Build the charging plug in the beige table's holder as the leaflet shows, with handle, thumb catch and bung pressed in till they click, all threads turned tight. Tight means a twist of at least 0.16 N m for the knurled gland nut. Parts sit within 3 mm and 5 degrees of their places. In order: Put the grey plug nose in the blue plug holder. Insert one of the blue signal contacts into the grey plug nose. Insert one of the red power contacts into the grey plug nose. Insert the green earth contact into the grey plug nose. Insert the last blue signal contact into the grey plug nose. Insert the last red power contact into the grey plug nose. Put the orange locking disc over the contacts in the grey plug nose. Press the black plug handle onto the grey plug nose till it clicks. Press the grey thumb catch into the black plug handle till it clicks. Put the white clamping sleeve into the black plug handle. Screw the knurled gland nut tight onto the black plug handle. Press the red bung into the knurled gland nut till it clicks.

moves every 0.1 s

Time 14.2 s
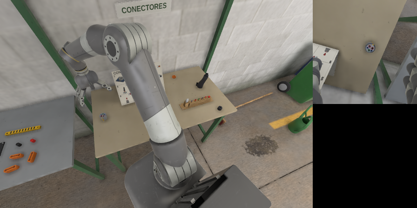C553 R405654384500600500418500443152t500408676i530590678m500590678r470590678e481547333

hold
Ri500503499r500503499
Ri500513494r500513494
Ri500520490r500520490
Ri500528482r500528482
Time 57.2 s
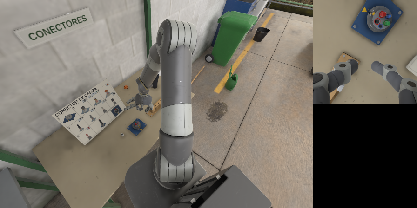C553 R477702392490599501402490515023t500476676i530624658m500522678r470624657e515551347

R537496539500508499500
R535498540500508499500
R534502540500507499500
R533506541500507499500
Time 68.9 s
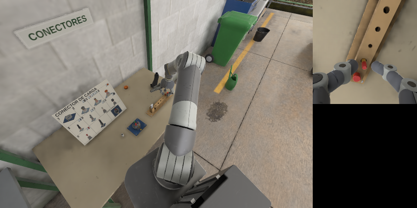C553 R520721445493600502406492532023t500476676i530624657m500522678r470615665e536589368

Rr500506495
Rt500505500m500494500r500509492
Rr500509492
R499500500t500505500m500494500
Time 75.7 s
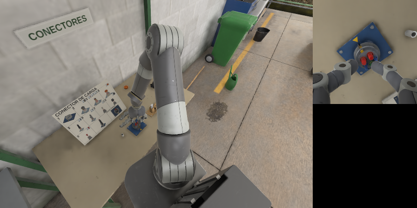C553 R464713372490599497402490481023t500476676i530615665m500522679r470618663e505555350

R500498500i500508493r500509493
R500493500i500508493
R500489500i500508493r500503497
R500486500i500508493
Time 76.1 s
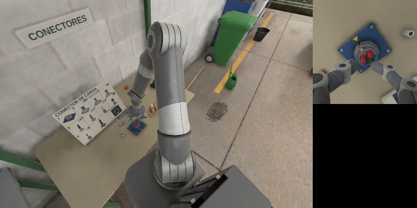C553 R464709372490599497402490481023t500476676i530621660m500522679r470622659e506553348

R500488500i500505496r500503497
R500495500i500502498
hold
Rr500504496
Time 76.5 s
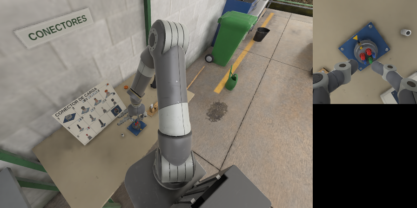C553 R464707371490599497402490481023t500476676i530625657m500522679r470622659e508551347

hold
Rt500497502m500504501
Rt500480506m500520505r500504496
Rt500461507m500544505
Rt500444501m500558500
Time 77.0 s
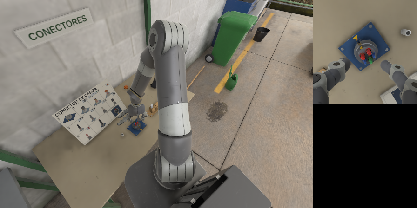C553 R464707372490599497402490481074t500453683i530625657m500550685r470622660e508551347

Rt500449495m500550494r500503497
hold
Rt500480494m500513496
hold
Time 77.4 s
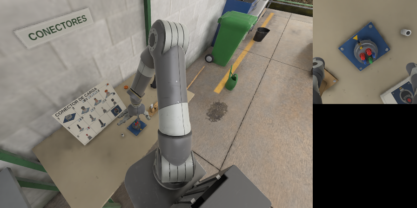C553 R464707372490599497402490481152t500411677i530625657m500590678r470621660e508551347

hold
R499492500500499500500t500506499m500491500
R497483501500497499500t500511500m500488500
R491472502501495498500t500511500m500489500
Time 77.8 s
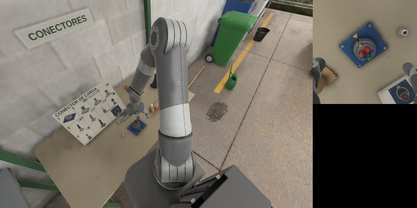C553 R463702372491600497403491478141t500416677i530625657m500581679r470621660e509549345

R483465505501494498500t500510499m500490499
R473463509501494497500t500508499m500489499
R465466512500493497500t500507499m500489499
R459470513500493497500t500506500m500488500e487501499
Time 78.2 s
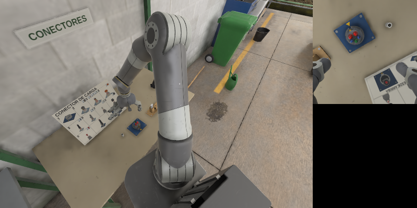C553 R450686376495600498406495468119t500426676i530625657m500568678r470621660e506543338

R457475514501493497500t500506500m500487500
R457481514501493498500t500507500m500487501
R459486513501494498500t500508500m500487500
R468492510501495498500t500509500m500488499
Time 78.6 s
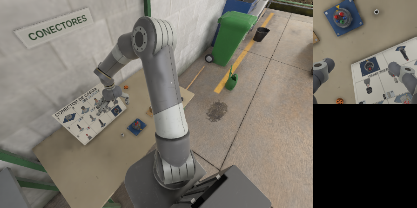C553 R432678382500600499409499458097t500433676i530625657m500553678r470621660e498547340

R478496507501496499500t500509500m500488494
R490499504t500510500m500488488
Rt500510500m500488484
R500500500t500510500m500496493
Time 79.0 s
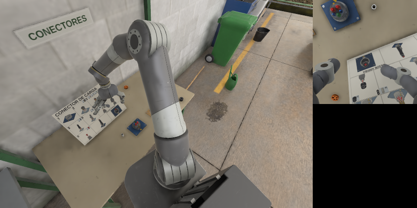C553 R427678383500600500410500456070t500443676i530625657m500536664r470621660e494549342

Rt500510499m500497493
Rt500511493
Rt500512489 B500500499
R501500500t500512484 B500500495
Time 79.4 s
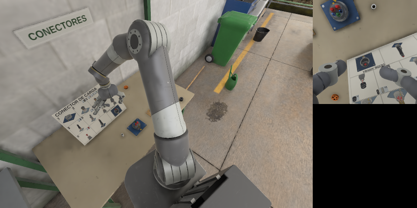C553 R427678383500600500410500456054t500457669i530625657m500535660r470621660e494549342

Rt500509492i500499501m500498499r500503497 B500500487
Rt500498501i500499500m500499500r500504497 B500500478
R501500501t500499499i500499500m500500501 B500500471
Rt500501497i500501499m500499500 B500500464
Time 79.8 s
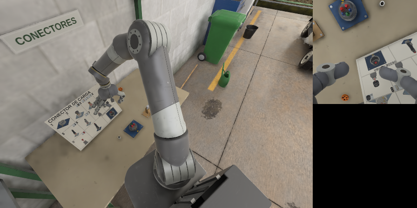C553 R428678384500600500410500456050t500461663i530623658m500534660r470624658e493549341

Rt500502499i500499502m500496499r500500499 B500500457
R501500500t500500499i500501500m500501500r500501499 B500500450
Rt500499499 B500500445
Rt500500497 B500500439
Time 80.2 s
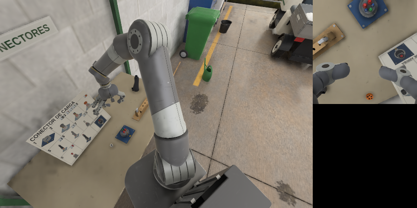C553 R428678384500600500410500456049t500462660i530625657m500534660r470625657e492549341

Rt500501498m500501500 B500500434
R501500501t500501498 B500500430
B500500426
B500500424
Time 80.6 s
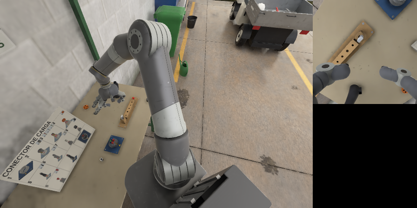C553 R428678384500600500410500456048t500463658i530625657m500535660r470625657e492549341

B500500421
B500500420
B500500419
B500500419
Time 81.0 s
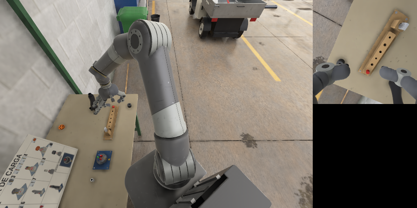C553 R428678384500600500410500456048t500463658i530625657m500535660r470625657e492549341

B500500420
B500500422
B500500425
B500500428
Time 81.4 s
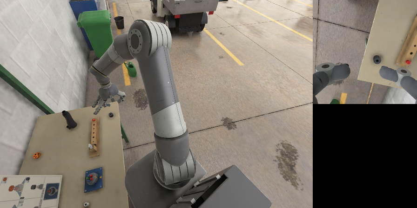C553 R428678384500600500410500456048t500463658i530625657m500535660r470625657e492549341

B500500432
B500500436
B500500441
B500500447
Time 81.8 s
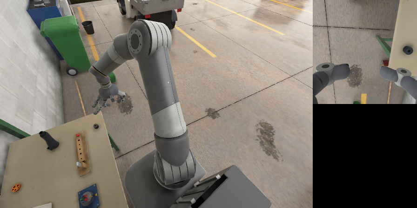C553 R428678384500600500410500456048t500463658i530625657m500535660r470625657e493549341

R499500499 B500500454
B500500461
B500500468
B500500475
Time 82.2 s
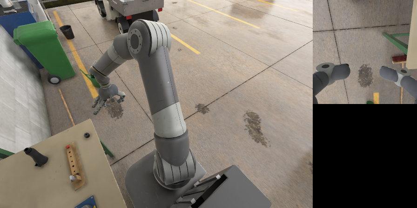C553 R428678384500600500410500456048t500463658i530625657m500535660r470625657e494549341

B500500483
R499499499 B500500491
B502500499
R499500499 B509500507
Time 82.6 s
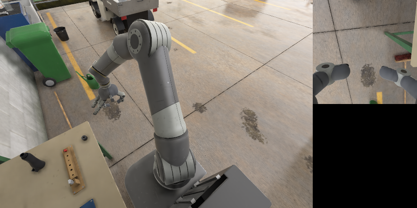C553 R427677384500600500410500456048t500463658i530625657m500535660r470625657e494549342

B518501516
B528501525
B537501531
R499500500 B545502538
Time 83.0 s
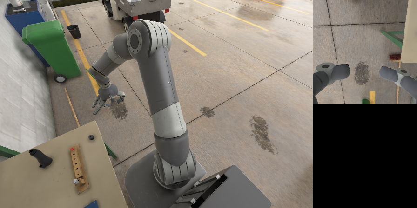C553 R427677383500600500410500456048t500463658i530625657m500535660r470625657e496549340

B551502545
B557503549
B562503554
B565504556
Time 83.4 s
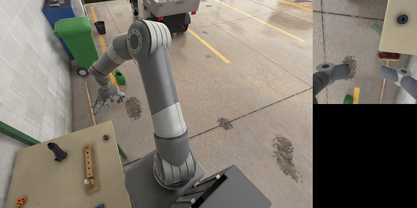C553 R427677383500600500410500456048t500463658i530625657m500535660r470625657e498549339

R499501500 B566504556
B566504555
B564503554
B561503552
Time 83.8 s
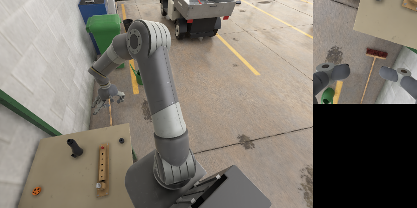C553 R427678383500600500410500456048t500463658i530625657m500535660r470625657e497549339

B556503549
B550503544
B543502537
B535502529
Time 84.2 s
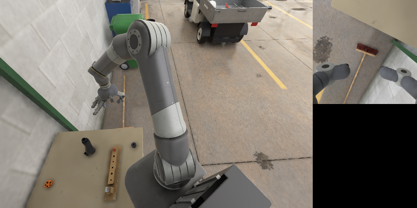C553 R427678383500600500410500456048t500463658i530625657m500535660r470625657e496549340

R502499500 B526501522
B517501513
R502499500 B507501506
B501501507
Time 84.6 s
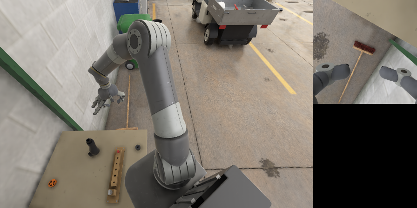C553 R428678383500600500410500456048t500463658i530625657m500535660r470625657e494549341

B499501517
B500501531
R498500499 B500501542
B500501551
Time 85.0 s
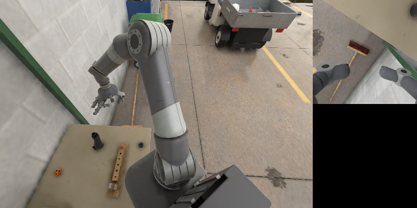C553 R427678383500600500410500456048t500463658i530625657m500535660r470625657e496549342

B500501559
R500500499 B500501565
R499500499 B499501570
B499501574
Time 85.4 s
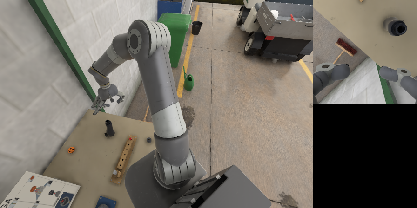C553 R427678383500600500410500456048t500463658i530625657m500535660r470625657e496549342

B500501576
B500501575
B499501572
B499501568
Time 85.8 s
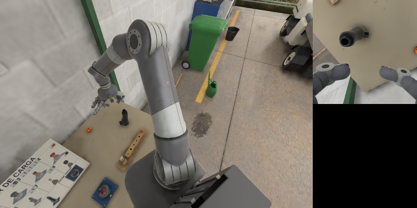C553 R427678383500600500410500456048t500463658i530625657m500535660r470625657e496549342

B499501562
B499501554
B499501545
R501500501 B499501535
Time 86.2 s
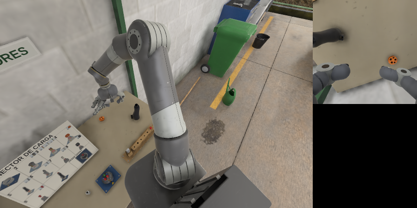C553 R427678383500600500410500456048t500463658i530625657m500535660r470625657e495549342

B499501524
R501500501 B500501512
R502500501
R501500501
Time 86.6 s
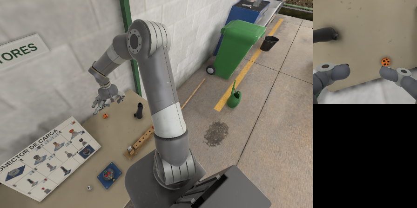C553 R428678383500600500410500456048t500463658i530625657m500535660r470625657e494549341

hold
hold
hold
R494501502 B500500500
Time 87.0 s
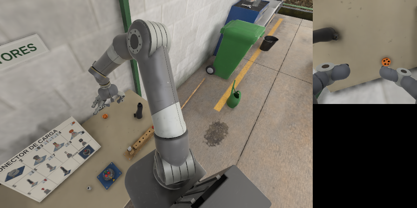C553 R427678384500600500410500456048t500463658i530625657m500535660r470625657e494549342

R487504505
R478511508
R471517509
R467524510
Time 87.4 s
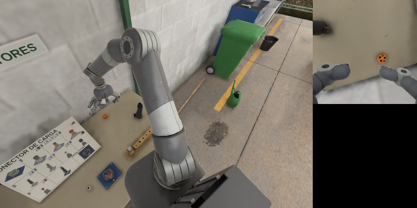C553 R416683387500600499410500456048t500463658i530625657m500535660r470625657e487555346

R466530511
R468534511
R471536510
R474539508
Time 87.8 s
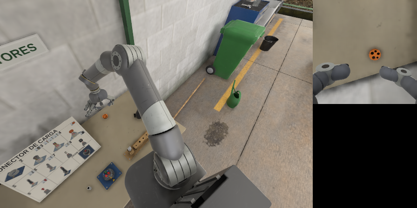C553 R403699392501600499410500456048t500463658i530625657m500535660r470625657e474571352

R476541507
R479543507
R482544507
R486543505
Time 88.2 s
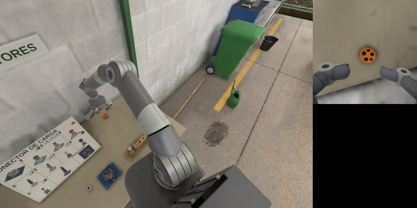C553 R394718394501600499410501456048t500463658i530625657m500535660r470625657e464589355

R491539504
R495530503
R498519502
R500509500
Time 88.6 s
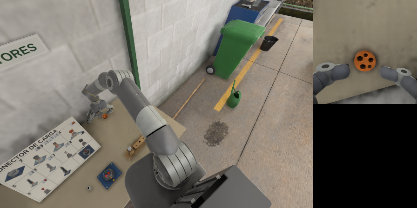C553 R392730395501600500410500456048t500463658i530625657m500535660r470625657e460601356

hold
hold
hold
R500506498500507500500
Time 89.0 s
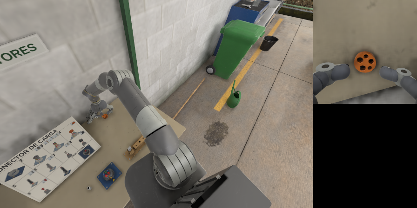C553 R392730395500600500409500458048t500463658i530625657m500535660r470625657e460601356

R500511497500514500500
R500512497500510500500
R500509499
R500505500
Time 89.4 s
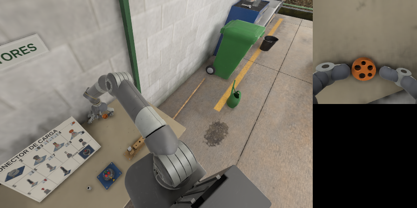C553 R392735394500600500405500469048t500463658i530625657m500535660r470625657e458604356

hold
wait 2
Rt500504500m500495500
hold
R500500499m500495500
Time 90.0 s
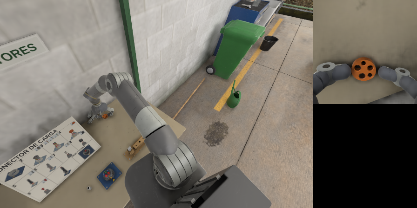C553 R392735394500600500405500468043t500466658i530625657m500531660r470625657e458604356

Rt500505500m500495500
Rt500506500m500495500
Rt500501500m500499500
Rt500502499i500498501m500496498r500497503
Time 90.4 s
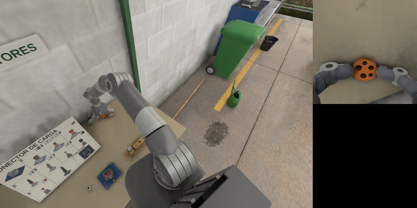C553 R392735394500600500405500468038t500468658i530625657m500529661r470625657e458604356

Rt500503498i500494505m500493497r500493506
Rt500504498i500492506m500492497r500493506
Rt500505498i500492506m500492497r500492506
Ri500492506m500492497r500492506
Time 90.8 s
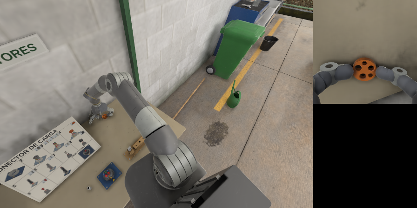C553 R391735394500600500405500468036t500469658i530617663m500528660r470617663e458604356

Ri500492506r500492506
R501497501t500505498i500492505r500492506
R502490501i500492505r500492505
R507485499500501500500i500492505r500492505e507485502
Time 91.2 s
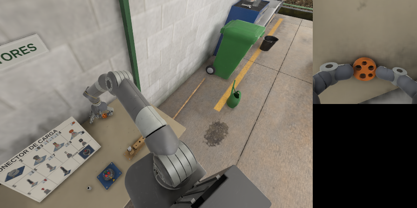C553 R392732394500600500405500469036t500469658i530609669m500528660r470609669e459602356

R515482496500504500500i500492505r500492505e512476502
R524479489500507500500i500492505r500492505e515466500
R530478477500511499500i500492504r500493504e518457496
R532479465500516499500i500493504r500496502
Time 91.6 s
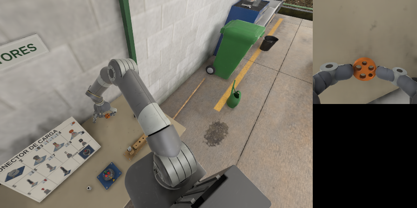C553 R403723387500600500402500482036t500469658i530599674m500528660r470600674e466587356

R529482459500519500500
R527485456499521500500i500496502r500498501
R526486455499521499500
R525487454499521499500
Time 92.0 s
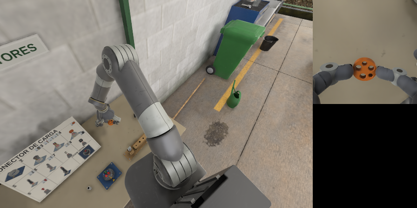C553 R415716367499600501401499514036t500469658i530595677m500528660r470598675e469568347

R523489453499521499500
R522490453499521499500
R521491453499522499500
R519492452499521499500
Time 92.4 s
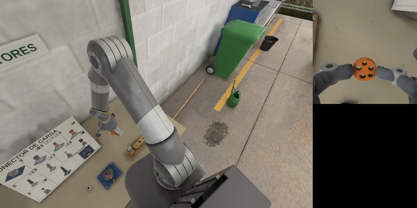C553 R425712346500600500411500546036t500469658i530594677m500528660r470598675e467555333

R516494449500521500500
R513495447500521500500
R509496445499521499500
R506497444499521499500
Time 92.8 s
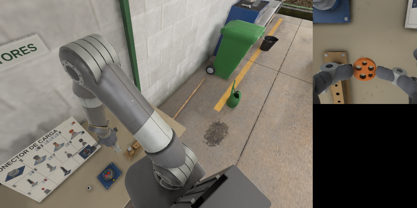C553 R430710322500600500431500573036t500469658i530594677m500528660r470598675e462548316

R504499444499521499500
R501500443499521499500
R497502443500519500500
R492505448500515500500
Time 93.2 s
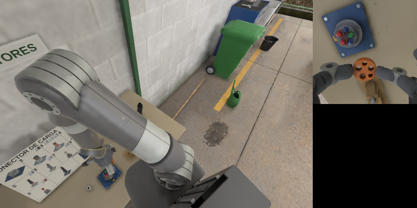C553 R430710297500600500456500590036t500469658i530594677m500528660r470598675e455545296

R487508456499511500500
R486510470499507500500
R490512485500503500500
R494510495
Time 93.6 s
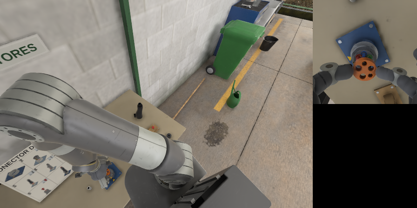C553 R425715286500600500465500594036t500469658i530594677m500528660r470598675e448549284

R497504499499500500500
R499500501
hold
R501500500500500501500
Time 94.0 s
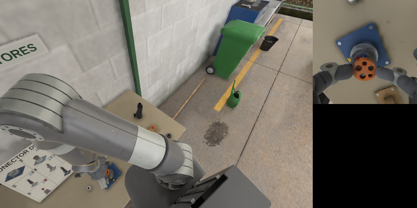C553 R425716286500600500465501594036t500469658i530594677m500528660r470598675e447550285

hold
hold
R501501500501499499500
R502502499501498499500
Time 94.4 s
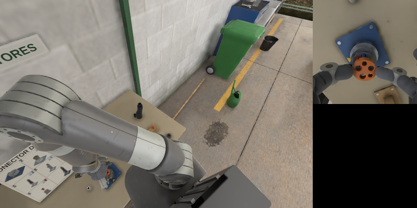C553 R425716285500600500465500593036t500469658i530594677m500528660r470598675e447550284

R501502499
R501502500
R500503501
R500505500
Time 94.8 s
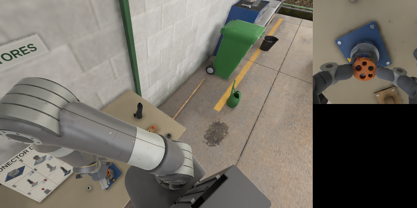C553 R425717285501600500464500593036t500469658i530594677m500528660r470598675e446551283

R500507500
R500508500
R501508500
R501506500
